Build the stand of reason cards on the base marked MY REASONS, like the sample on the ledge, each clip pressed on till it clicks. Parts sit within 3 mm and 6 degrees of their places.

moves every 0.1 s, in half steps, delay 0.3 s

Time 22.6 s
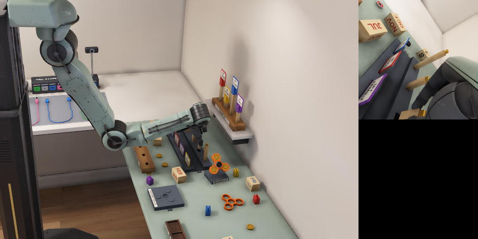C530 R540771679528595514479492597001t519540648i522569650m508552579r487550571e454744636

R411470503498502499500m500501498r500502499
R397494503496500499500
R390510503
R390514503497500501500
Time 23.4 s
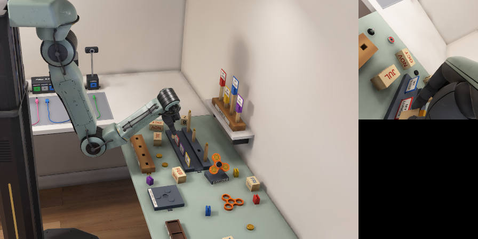C530 R508760679531595510480497598002t519540648i522569650m508554575r486552568e433752636

R401520504497498501500
R417526502497500501500
R451536501
R483542501
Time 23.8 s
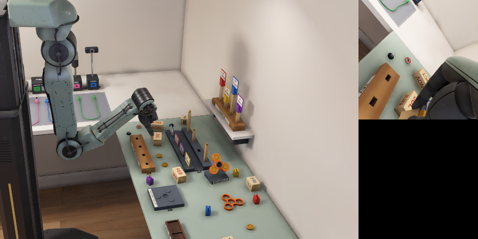C530 R484763680532594508480499598002t519540648i522569650m508554575r486552568e410755634

R498528499
R501510498
R500500500
hold
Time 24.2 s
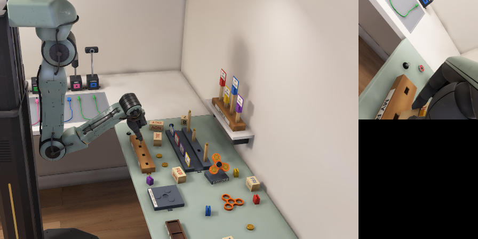C530 R475771680532595507480500598002t519540648i522569650m508554575r486552568e394755630

hold
hold
R501502498500498500500t504520493
R499506497
R499510497500498500500
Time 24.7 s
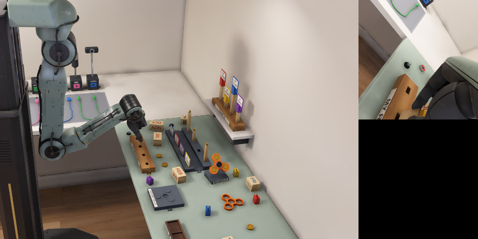C530 R475771680532595507480500598002t519540648i522569650m508554575r486552568e394755630

R499510497
R501510498
R500510500
R500510500
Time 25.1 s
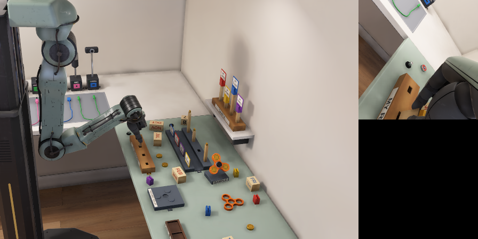C530 R475772680532595507479500598002t520540648i522569650m508554575r486552568e393755630

R500510500
R500510500
R500512500
R500510500
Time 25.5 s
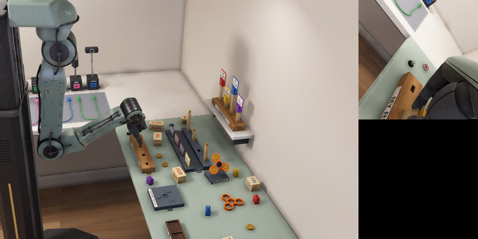C530 R475775680532595507479500598002t520540648i522569650m508554575r486552568e392754630

R500510500
R500508500t501513496i502487496
Rt500503499i500497499
Rt500499500i500501500
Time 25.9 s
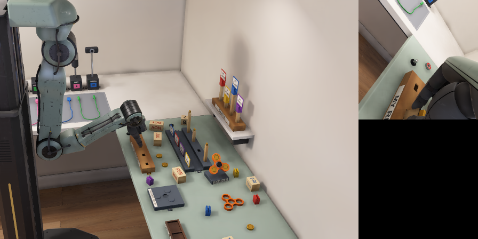C530 R475777680532595507479500598002t520540648i522569650m508554575r486552568e391754630

hold
Rt501499500i500501500
R500500500
Rt500497500i499503500
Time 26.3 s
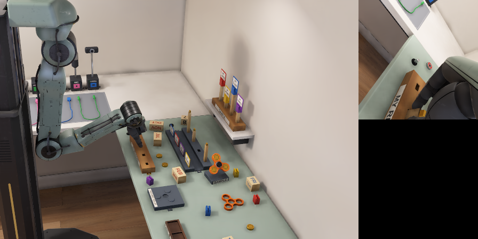C530 R475778680532595507479500598005t519539648i521571650m508554575r486552568e391754630

Rt500497500
hold
R498496499t500498500i500503500m500500502r500498505
R496488499t500496500i499506500m500499508r500499506
R491476499t500497501m500499506r500499506
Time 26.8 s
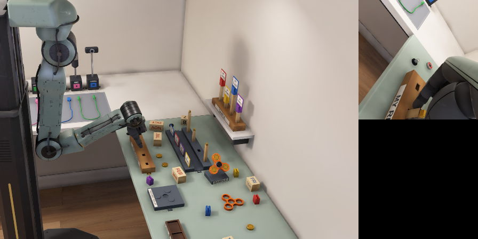C530 R475778680532595507479500598008t520536648i521573650m508554575r486552568e391754630

R488464497m500499509r500499506
R503458492m499501505r500498505
R531458487m499501504r500498505
R564464480t500498500i500502500m500500503
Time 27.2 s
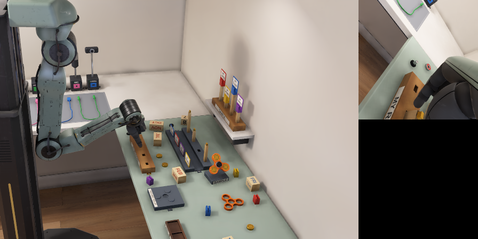C530 R474775679532595507479500598014t520533648i520579650m508553581r487551573e391754630

R589474475501502503500t500496500i500504500m500499504
R602478474501504503500m500500502
R604482473501504503500m500500502
R603482472501504503500
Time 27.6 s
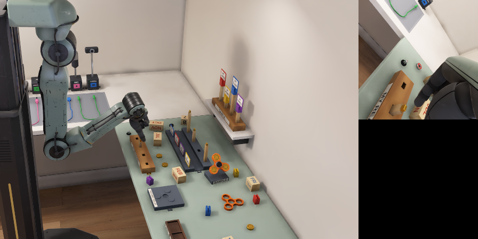C530 R480766677532595507478499598016t520532649i520581650m508553586r487549579e401755632

R602482474500506500500
R603484472500506500500
R601484471500506500500
R600482468502506501500
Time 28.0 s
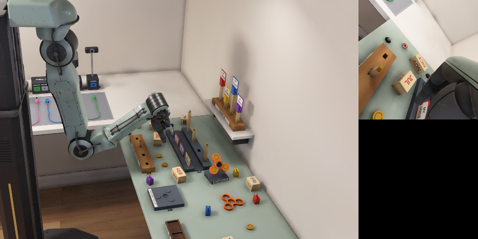C530 R503762671529595508481498598021t519528649i520584650m508553589r487548580e425754634

R599480463
R597480459500504500500
R595478455500506500500
R591478450502506501500
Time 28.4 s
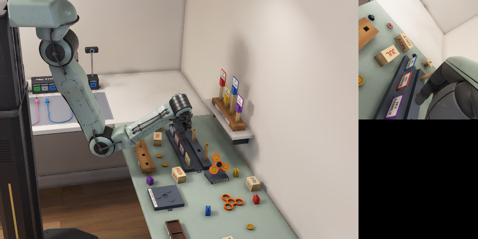C530 R525758664528596507485497599021t519528649i520584650m508552590r487548580e445748632

R590478447502506501500
R590484447500506500500
R590492447
R584516457500504500500
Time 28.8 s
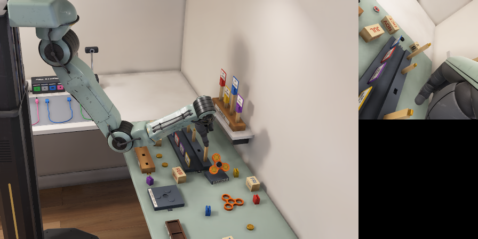C530 R546754654526596508488495599021t519528649i520584650m508552590r487548580e463738627

R570548470
R553574485500504500500
R536584500
R523580506
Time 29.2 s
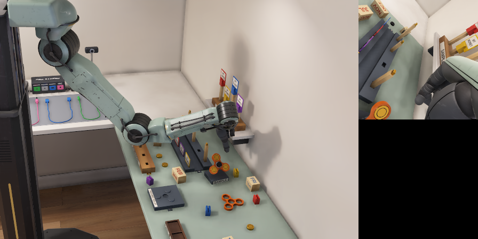C530 R566753643525597508492494599021t519528649i520584650m508552590r487548580e478725621

R514566507
R508544506
R502522504
hold
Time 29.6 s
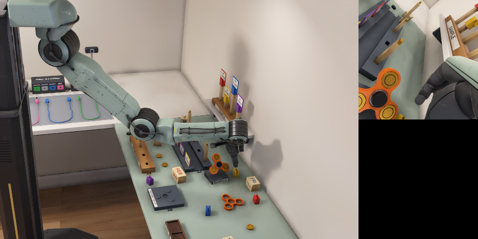C530 R575769641524597508493494600021t519528649i520584650m508552590r487548580e483719620

hold
hold
R505516503
R508530506498500499500t500504500i500497500
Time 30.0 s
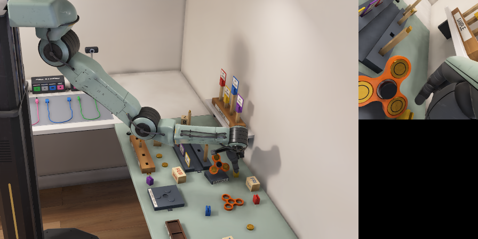C530 R576775642525597507493494600021t519528649i520584650m508552590r487548580e484719621

R509534504t500507500i500494500
R508530503
R506522502t500506500i500494500
R504514501t500505500i501494500
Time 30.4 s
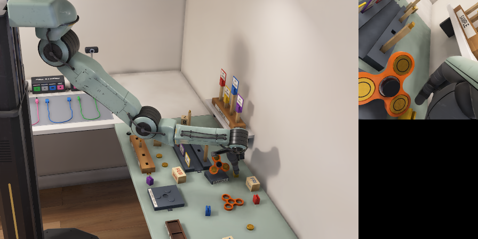C530 R577778643525596507493495600020t519529649i520584650m508552590r487548580e485718621

R502508501t500505500i501494500
Rt500502499i500498499
Rt501511497i501490497m500500498r500500498
Rt502520493i503481493m500499496r500500496
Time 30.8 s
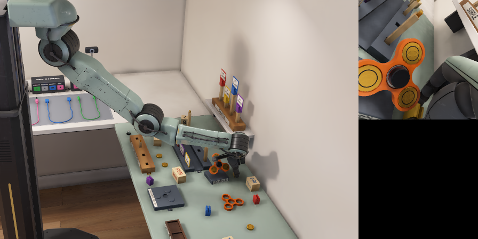C530 R578784643526596507493495600009t520536649i521577651m508552590r487548580e487715621

R500498500t503526491i504475491
R500490500m500500496r500500496
R500482500m500500496r500500497
R500476500m500500496r500500497
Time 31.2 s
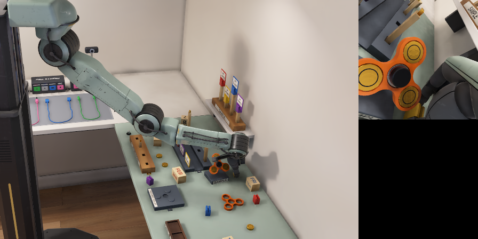C530 R578784643526596507493495600006t520538648i521575650m508552587r487549576e487715621

R500474500m500500496r500501497
R500484500
Ri504475491m500500496r500501497
hold
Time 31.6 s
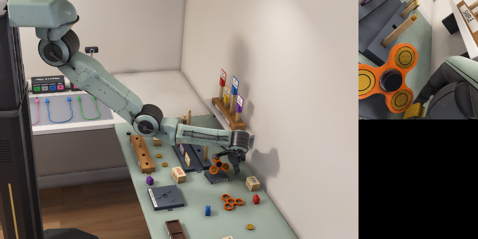C530 R578780643526596507493495600006t520539648i521575650m508552583r487549573e486716621

Rm500500496r500501497
R498494499
R494472498
R489446498m500502499r500501499
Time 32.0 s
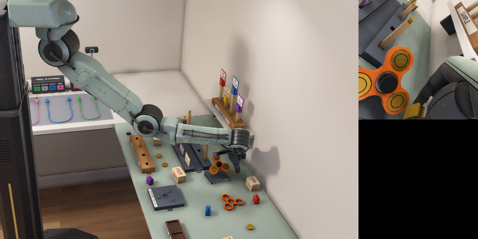C530 R578779643526596507493495600006t520538648i521575650m508552578r487550570e486716621

R483420496
R476404493502498501500
R469398496502496501500
R462402506
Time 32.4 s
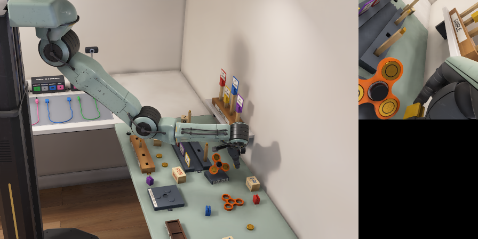C530 R577770643526596507493495600007t520538648i521575650m508553576r487551568e484718621

R450426532499496502500
R437454554499496502500
R433488571502496501500
R433516578502496501500
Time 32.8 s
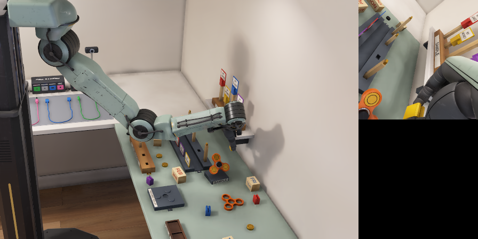C530 R569749643526596507492495600007t520538648i521575650m508554576r487551568e482721621

R428530575501494503500
R421532568501494503500
R413528555
R405524542502496501500
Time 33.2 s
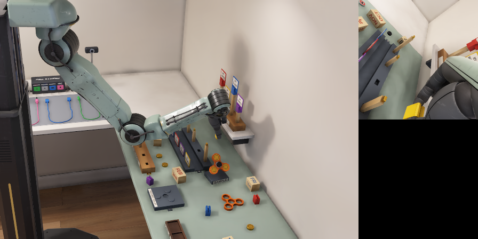C530 R554747658526596508489495599007t520538648i521575650m508554576r487551568e473730628

R400522532502494501500
R398520523502494501500
R396518519501494503500
R394518518501494503500
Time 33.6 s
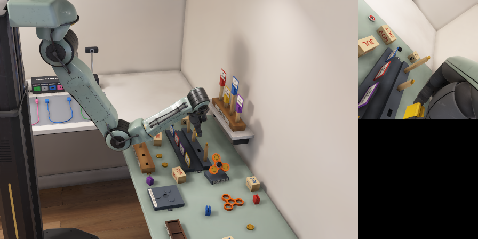C530 R535753670526596509486495599007t520538648i521575650m508554576r487551568e458741634

R395518517
R395518517501496503500
R395518517499496502500
R398518516500496500500
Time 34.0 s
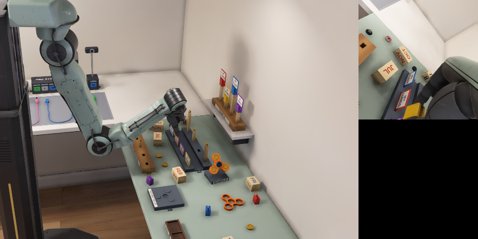C530 R512757674525596510482495598007t520538648i521575650m508554576r487551568e440750635

R403520515502496501500
R413522514501496503500
R436526510
R460526507
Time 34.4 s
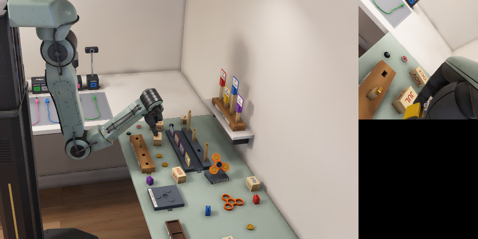C530 R486761678525596510479495598007t520538648i521575650m508554576r487551568e413755634

R481516504
R494506501
hold
hold
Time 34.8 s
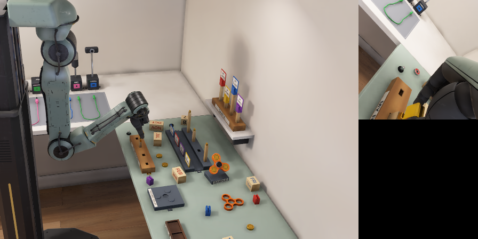C530 R476766680525596510478495597007t520538648i521575650m508554576r487551568e401755632

hold
R499504497
R501508496502498501500
R501510496
R501510498
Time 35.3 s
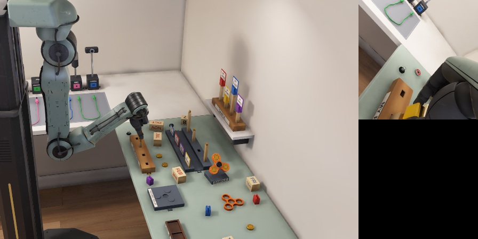C530 R476766680524596510478495597007t520538648i521575650m508554576r487551568e401755632

R500510500t504524491
R497510501
R497510501
R500510500
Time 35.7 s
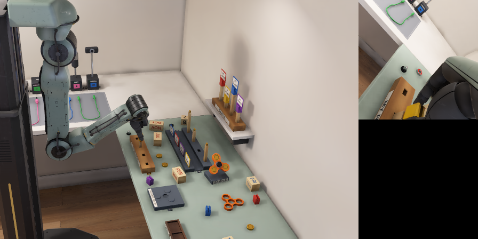C530 R476768679524596511477494597007t520538648i521575650m508554576r487551568e400755632

hold
hold
R500500500
hold
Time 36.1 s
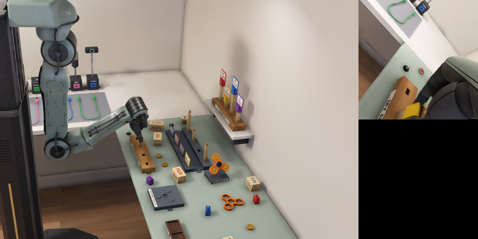C530 R476771679524596511477494597007t520539648i521575650m508554576r487551568e399755632

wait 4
Rt501512496i502487496
Rt501500500i500499500
Rt500499500i500501500
hold
Rt500500499i500501500
Rt500499500
Rt500497500i499503500
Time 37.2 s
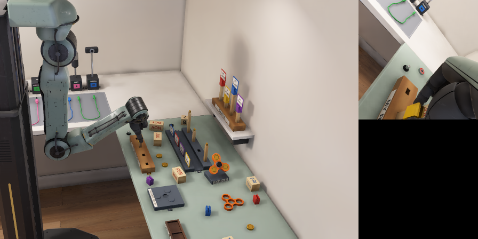C530 R476770679524596511477494597010t520536648i521578650m508554576r487551568e399755632

Rt500497500
Rm500500501r500500501
Rt500498500m500499506r500498505
R500494500m500499507r500499506
R500486500t499499501m500497506r500499506
R500478500t499502501i500495500m499499509r500499508
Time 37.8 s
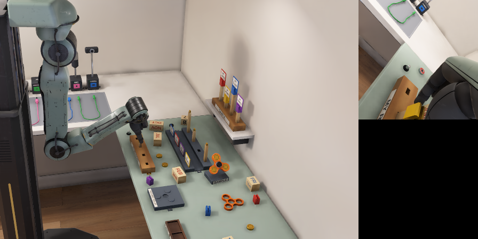C530 R476771679524596511477494597015t520534648i520580650m508554576r487551568e399755632

R500474500t500504501i501494500
R500478500t500505500i501493500
R500488500t500506500i501493500m500501502
R500498500t500506500i501494500
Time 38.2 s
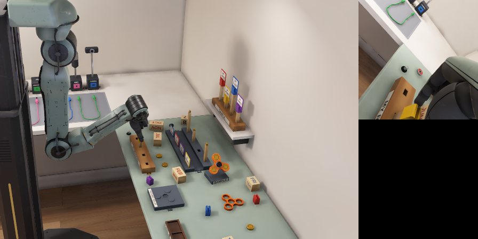C530 R476768679524596511477494597014t520533649i520580650m508551584r487550575e400755632

R500506500t500505500i501494500
R501512498t500505500i501494500
R501516498t500506500i501494500
R501524498i501492499
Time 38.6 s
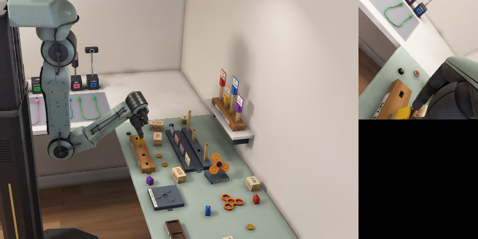C530 R476765679524596511477494597004t520539649i521572651m508552590r487549580e402755633

R501532498t501507500
R501538498497500501500t501505499
R503542499t503516495i503482495m500500498r500500499
R503544499t504528489i505469488m500500496r500500496
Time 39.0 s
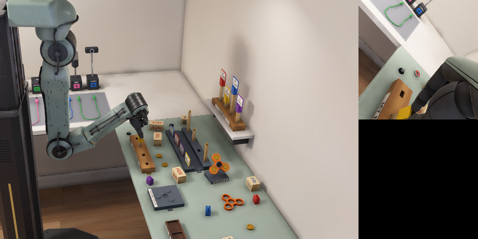C530 R476766679525596512477493597000t518543650i521569652m508552590r487549580e401755632

Rt505536484i507461482
R503544499t505534485i507463483m500500496r500500496
Rm500500496r500500497
Rm500500496r500500497
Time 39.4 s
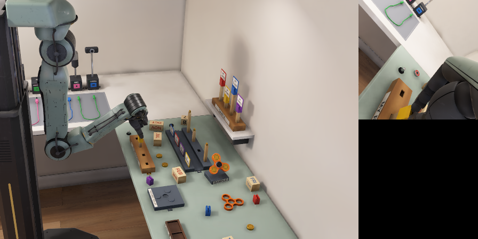C530 R476766679526596513477493597000t519549648i522566651m508553587r487549577e400755632

R503536499m500500496r500500497
R503524499m500500496r500501497
R503508499
R500494500m500500497r500501497
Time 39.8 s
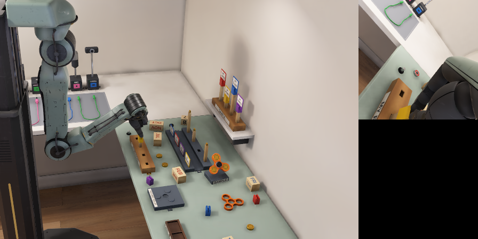C530 R476766679526596513477493597000t518549648i522566651m508553583r487549574e400755632

R514480497m500501497r500501497
R536468493t503526489i505472487
R562470491t504522491i504477490m500501500r500500499
R582480490501500498500t503506496i501493496m500499505r500499505
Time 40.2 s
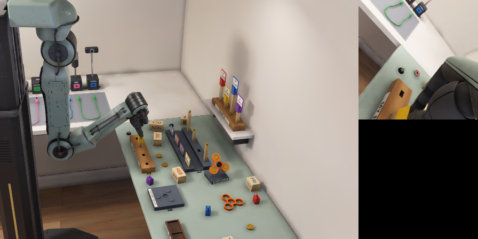C530 R476765679524596511478494597000t519549648i522563650m508553579r487550570e402756633

R591486486t502489500i498515501m500500507r500497508
R594490486501502498500t501483501i497519500m500498510r500497509
R595490484i498517500m500500509r500499507
R593492480501502496500m500500503
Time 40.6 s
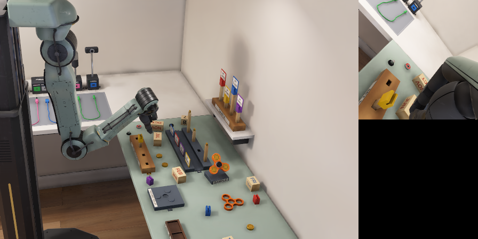C530 R488759677525596512477494597000t518550648i523562650m508553578r487550569e417755634

R592492477t500496500m500501503
R590490473502502497500m500500501
R589488468
R584488460501500496500
